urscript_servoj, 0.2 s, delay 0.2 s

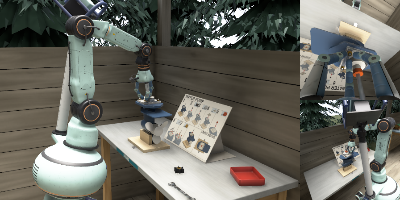R joints -7 -20 122 4 59 -74, 302 56 1009, 11 10 -99, 19 98 12, 16, tips 0 -17 146, 13 10 146, -14 5 146. Torso joints 141. Base. Camera -430 -1376 1313, 46 87 -20, 88 -47 0
servoj([-0.1252, -0.3515, 2.1380, 0.0696, 1.0360, -1.2869])
rq_move(225)
set_thumb([0.000, -0.017, 0.146])
set_index([0.013, 0.010, 0.146])
set_middle([-0.014, 0.005, 0.146])
set_torso([0.141])
set_base([0.000, 0.000, 0.0000])

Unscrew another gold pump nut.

servoj([-0.0303, -0.3550, 2.1369, 0.1772, 1.0344, -0.5362])
rq_move(221)
set_thumb([0.000, -0.018, 0.146])
set_index([0.015, 0.009, 0.146])
set_middle([-0.015, 0.008, 0.147])
